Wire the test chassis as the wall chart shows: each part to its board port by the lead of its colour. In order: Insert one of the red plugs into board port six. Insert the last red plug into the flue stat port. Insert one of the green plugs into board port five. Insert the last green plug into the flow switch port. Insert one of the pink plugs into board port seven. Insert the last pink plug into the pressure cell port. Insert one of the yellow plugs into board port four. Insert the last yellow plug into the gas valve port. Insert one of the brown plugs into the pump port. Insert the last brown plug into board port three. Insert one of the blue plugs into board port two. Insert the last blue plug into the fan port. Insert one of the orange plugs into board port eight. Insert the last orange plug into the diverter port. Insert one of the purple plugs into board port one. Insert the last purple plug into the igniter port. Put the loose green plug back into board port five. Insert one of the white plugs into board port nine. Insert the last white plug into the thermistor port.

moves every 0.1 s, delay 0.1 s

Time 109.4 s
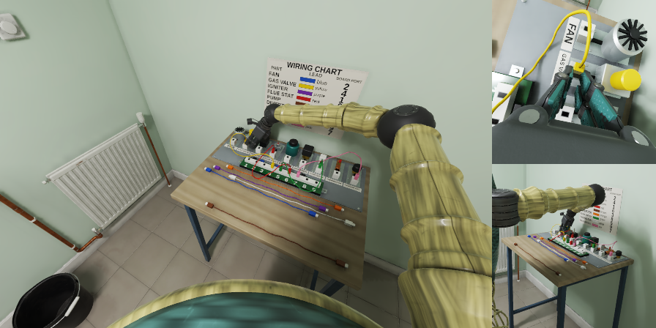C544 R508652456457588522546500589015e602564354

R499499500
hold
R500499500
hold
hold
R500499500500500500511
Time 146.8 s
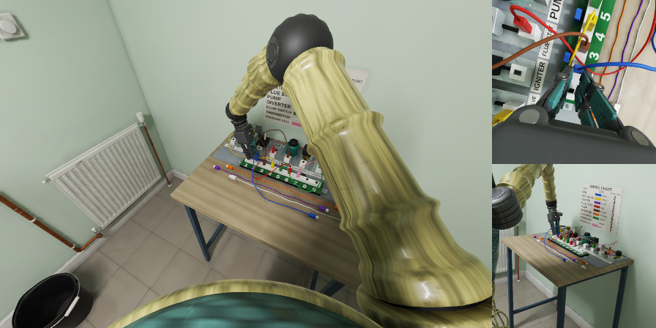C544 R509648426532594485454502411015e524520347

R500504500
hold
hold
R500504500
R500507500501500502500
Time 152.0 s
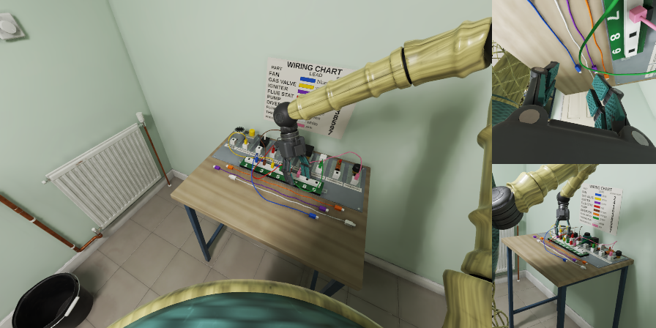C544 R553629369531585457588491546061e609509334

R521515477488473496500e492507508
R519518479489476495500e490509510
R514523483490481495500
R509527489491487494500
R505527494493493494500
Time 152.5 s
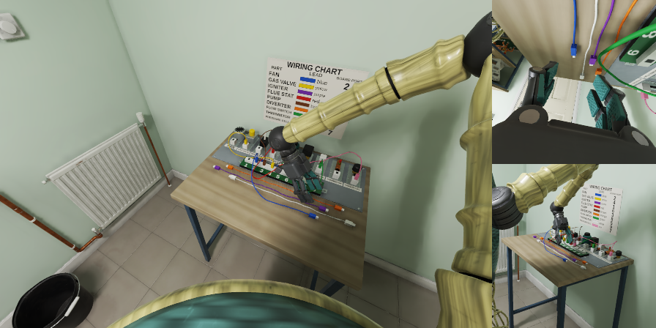C544 R562638359554574460561498579064e605512338

R502521498496497495500e486517514
R501513499
R500505499500500499500
hold
hold
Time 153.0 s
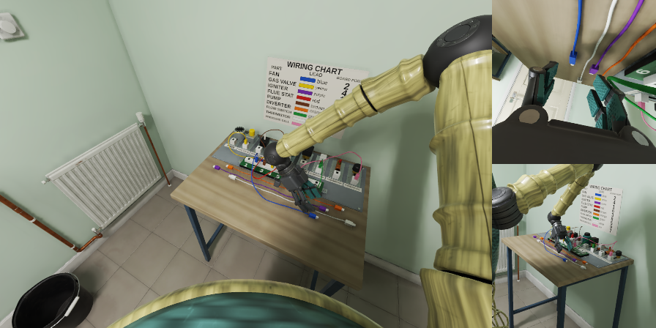C544 R563647357561567458556500583064e598519344

hold
R502502498498498497489
R503504495496496494473
R502506493495494491500
R502507492495493490478
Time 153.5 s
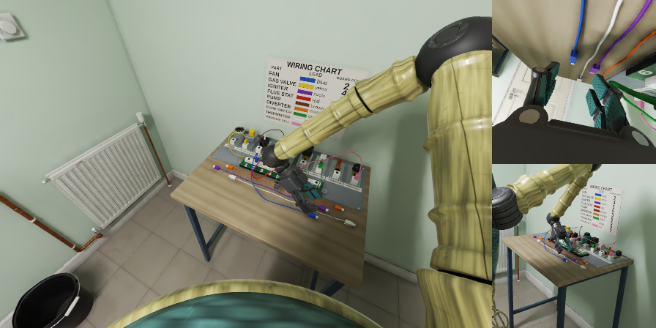C544 R564648356566563458554500584050e595520346

R503508491495494490500
R503508492496495492494e481513510
R502509495497496495500e489512508
R502510497498498497500e493511506
R502510499
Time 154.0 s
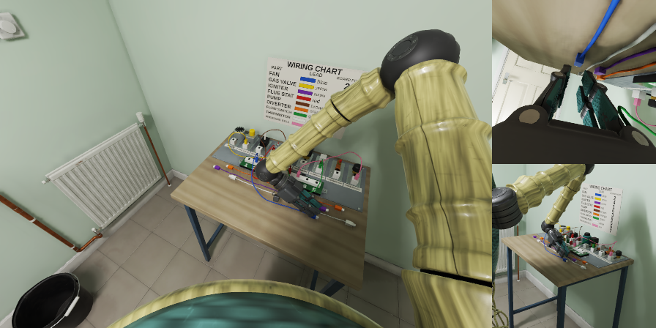C544 R566653352579548461544500590023e583527352

R501509499
R500505499
hold
hold
R500499500500500500485
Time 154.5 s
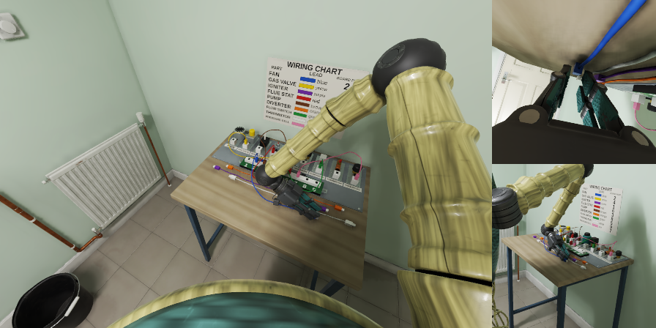C544 R566656352579547461544500590023e582529352

hold
hold
hold
hold
hold
R500492500
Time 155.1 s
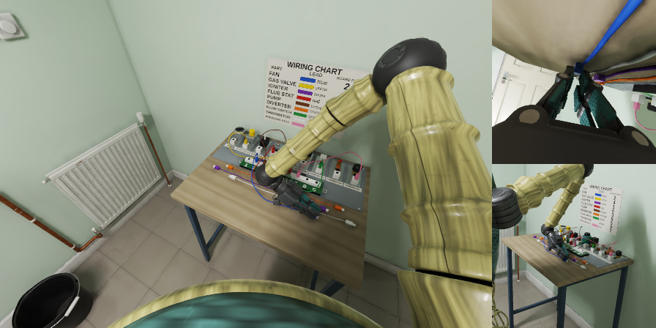C544 R566656352579547461544500590012e582529352

R499482500
R498469501e508478490
R496462505502502501500e511472486
R489462515505507504500e511473485
R480467526508511507500e512478486
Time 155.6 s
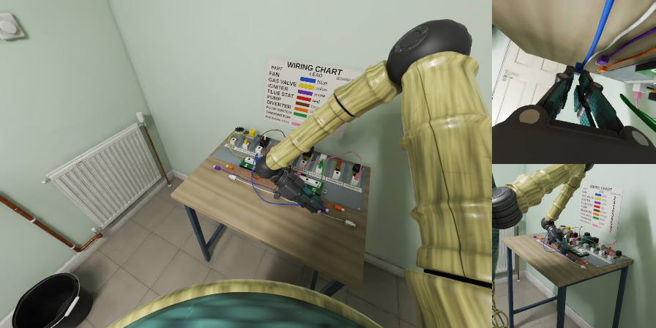C544 R565642354577550461546498589012e586517346

R474475534510513510500e511486490
R470480539511515511500e510492493
R469483540512516511500e509496495
R470484539512516512500e508498496
R469483540512516512500e507498497
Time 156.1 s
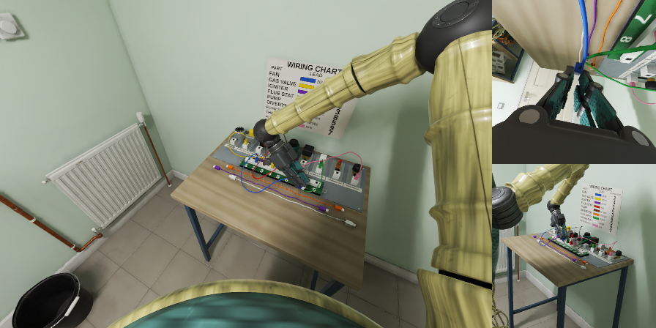C544 R550629373554571455569493572012e591512343

R469484540513516512500e505499498
R468485541514516511500e503499499
R468487541514516510500
R468489542515516508500
R469491542516516507500e492500502
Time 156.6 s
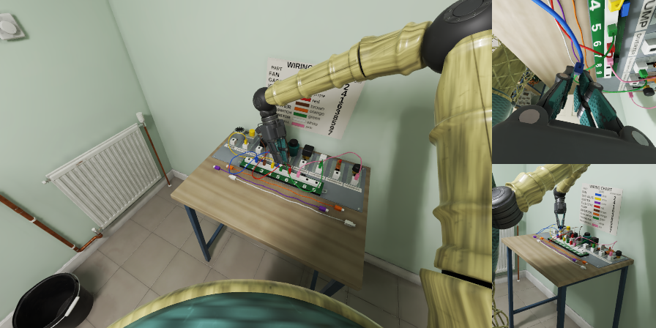C544 R533621395525589463588495547012e590511343

R468493542517516506500e490500503
R468496542517516505500e483499504
R468499543518516503500e476497504
R468501543519516501500e472497505
R468501543519516500500e467496505
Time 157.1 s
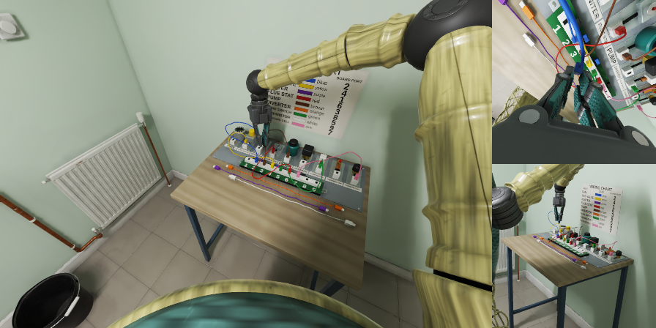C544 R516617419510599487598492516012e579510345

R468502543519516500500e462497505
R468503543519516499500e458499504
R468503543520517499500e454500504
R468503542520516499500e451502503
R469503542519516499500e447506502
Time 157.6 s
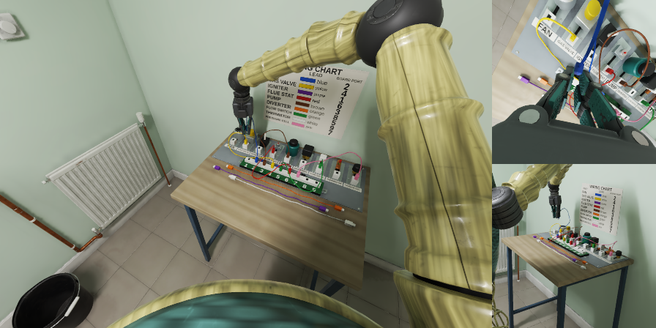C544 R499618442512598517598492482012e556511348

R470504541519516499500e446511502
R471506539518515499500
R476516531514511499500
R483527521511508499500
R492534511
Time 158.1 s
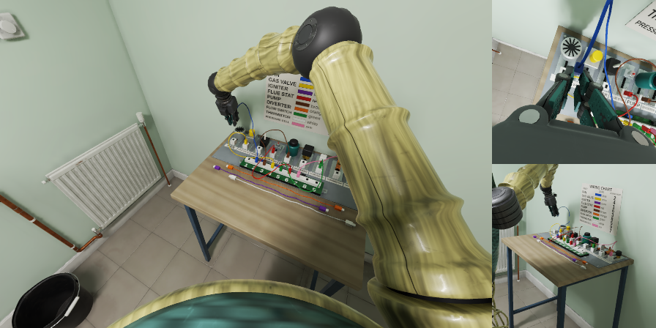C544 R485621461520590538590498457012e535519349

R497534503503501500500e490520506
R500528500e497515505
R500520499e497511504
R500510500
hold
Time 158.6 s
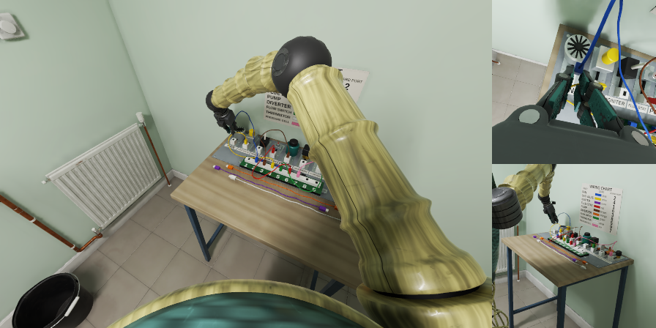C544 R483636464521588543589501454012e528528351

hold
hold
hold
R498507498
R496514496
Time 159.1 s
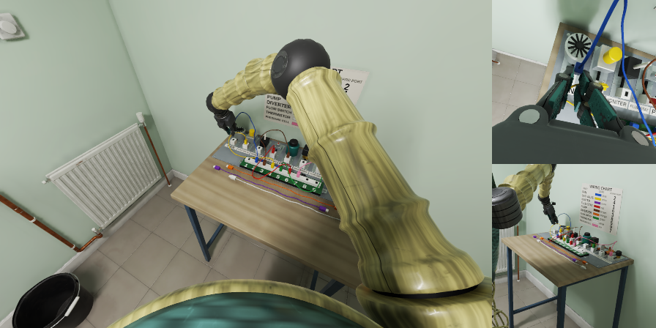C544 R483638464521588543589501454012e528530352

R495519496
R495519497501500500500
R497517497
R499513498
R500509499
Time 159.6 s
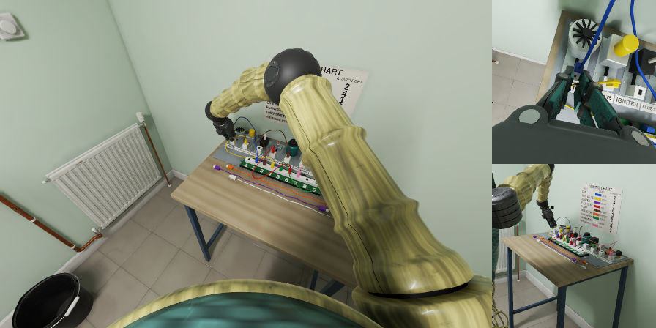C544 R481647462522587544589501454012e525533352

R499507500
R499506500e502506502
R500506499
R500506499
hold
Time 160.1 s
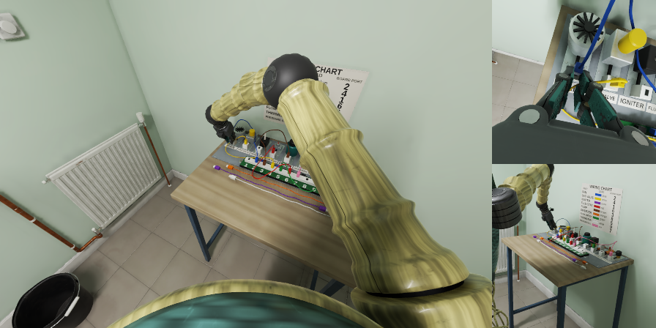C544 R481650463522587545589502454012e524535353

hold
R500502500
R500499500
R499497499
hold
hold
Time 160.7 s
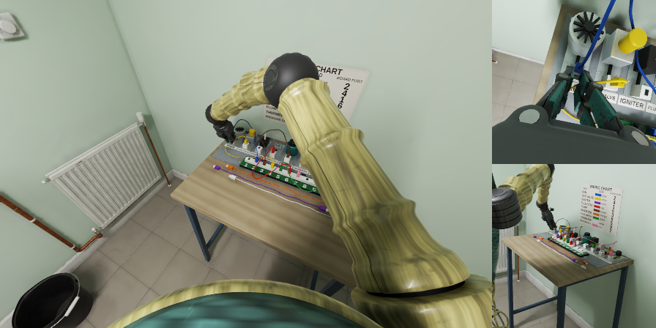C544 R481649462521587544589501454012e525535352

R500501500
R500503500
R500504500
R500504500
R500505500
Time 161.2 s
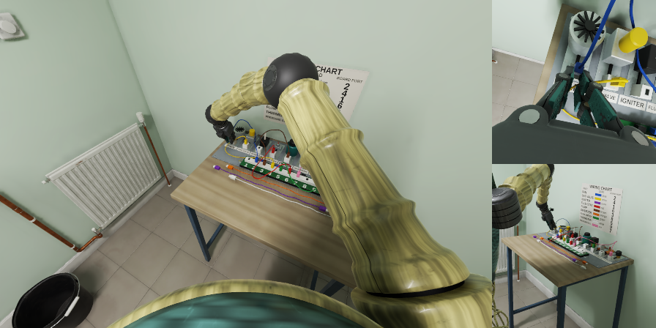C544 R481650462522587544589501454012e524535353

hold
R500505500
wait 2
R500501500
R500498500
R500496500
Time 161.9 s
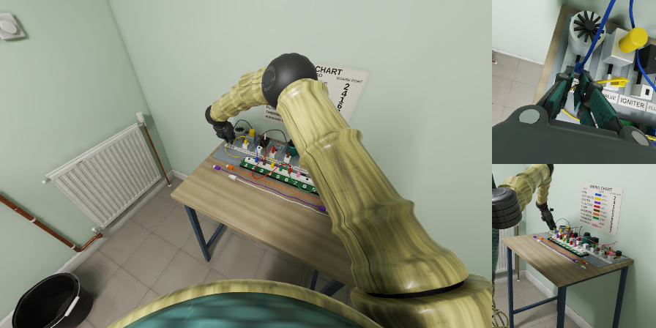C544 R481650462522587544589501454012e524535353

hold
R500499500
R500501500
R500503500
R500504500
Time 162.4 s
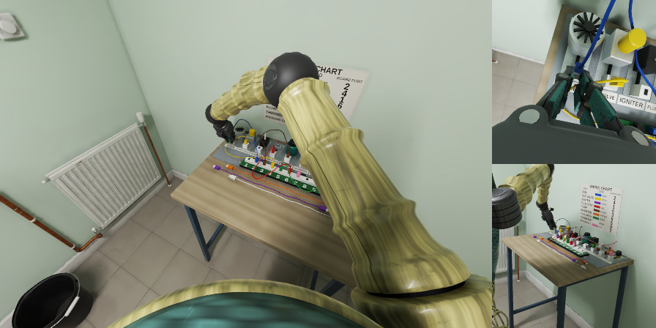C544 R481649462521587544589501454012e524535352

R500504500
R500505500
R500506500
hold
hold
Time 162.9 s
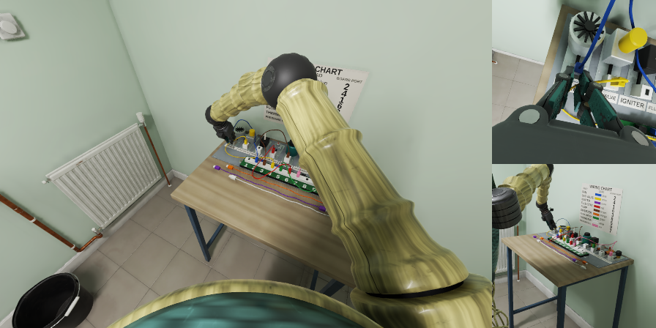C544 R481650462522587545589501454012e523535353

R500502500
R501498500
R501496501
hold
hold
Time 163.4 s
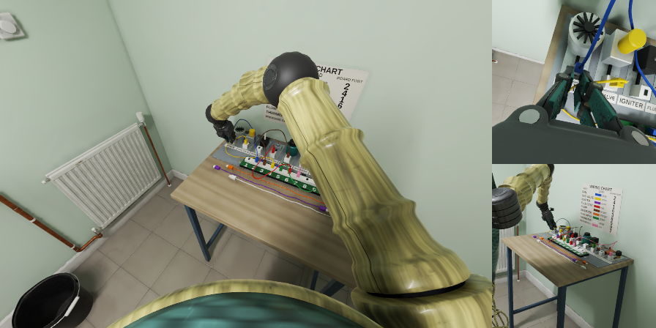C544 R481649462521587544589501454012e524535353

R500501500
R500503500
R500504499
R499504499
R499506499
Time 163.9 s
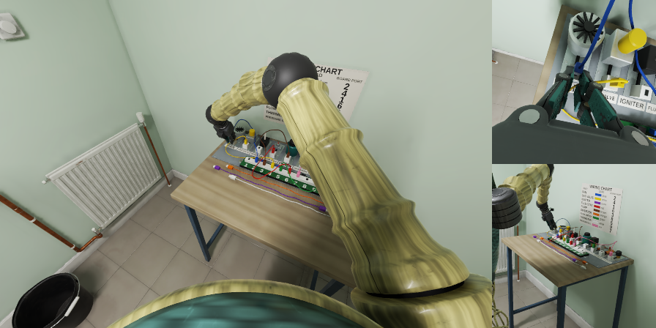C544 R481650462522587545589501454012e524535353

hold
hold
R500502500
R500499500e507502503
R500498499
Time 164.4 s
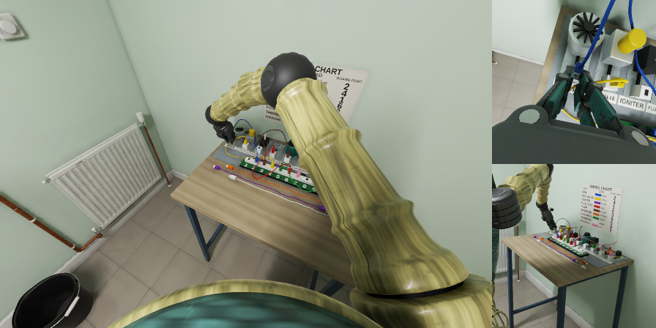C544 R481649462522587544589501454012e524535352

R500497499
R500498500
R500501500
R500503500
R500504500
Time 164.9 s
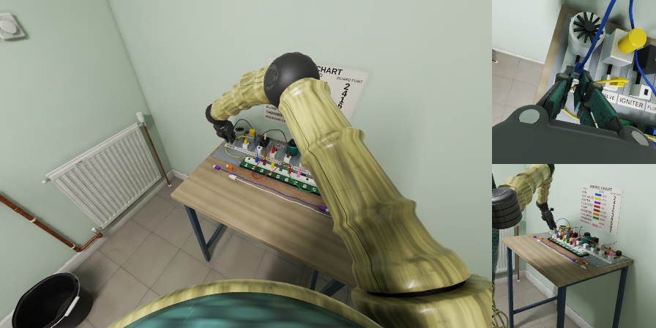C544 R481649462521587544589501454012e525535353

R500504499
R500506500
hold
hold
R500502500
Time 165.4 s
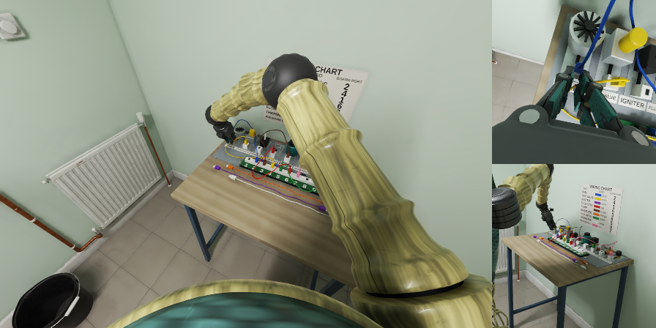C544 R481650462522587545589501454012e524535353

R500498500
R500497501
R501496501
R500499500
R500501500
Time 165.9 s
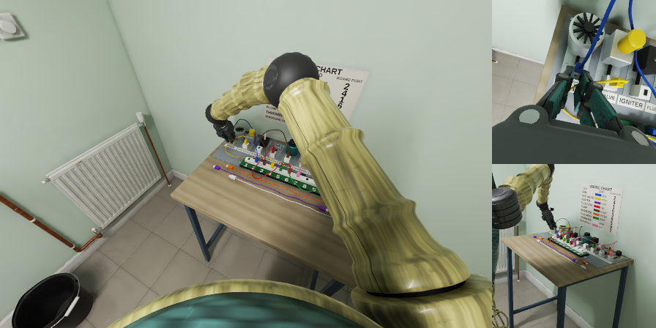C544 R481649462521587544589501454012e525535353

R500503500
R500503500
R500504499
R499506499
hold
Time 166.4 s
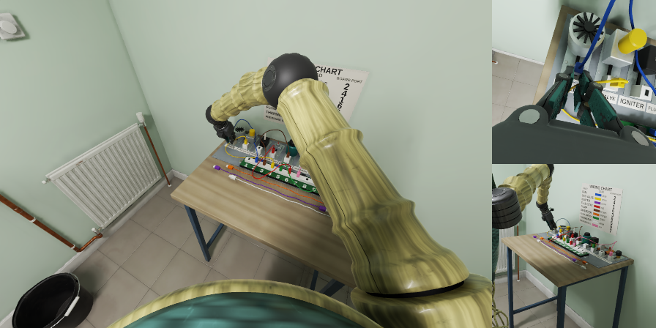C544 R481650463522587545589501454012e524535353

hold
R500502499
R500499499
R500498499
R500497499
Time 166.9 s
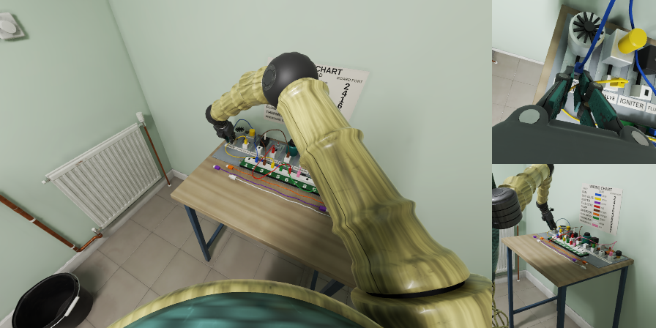C544 R481649462522587544589501454012e524535352

R499498500
R499501500
R500503500
R500503500
R500504500
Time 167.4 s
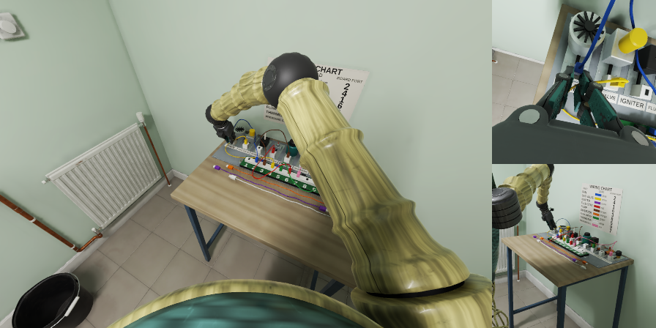C544 R481649462521587544589501454012e524535352

R500506500
hold
hold
hold
R501502500
R501498500
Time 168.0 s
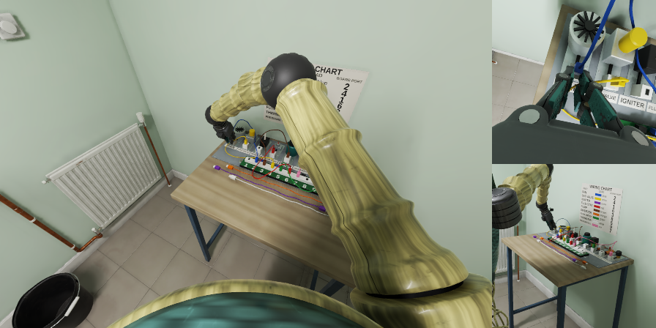C544 R481650462522587545589501454012e523535353

R500496500e505500502
R499496499
R499499499
R500502500
R500503500
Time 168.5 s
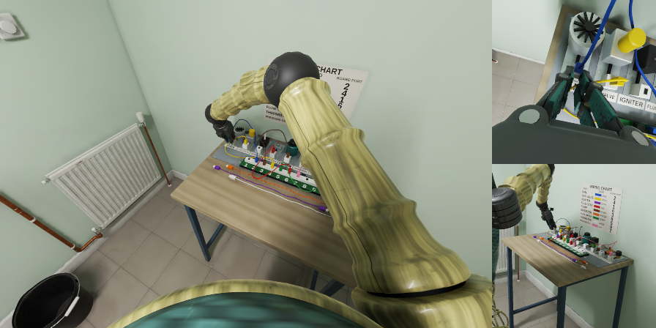C544 R481649462521587544589501454012e525535353

R500503499
R500504499
R500505499
R500506499
hold
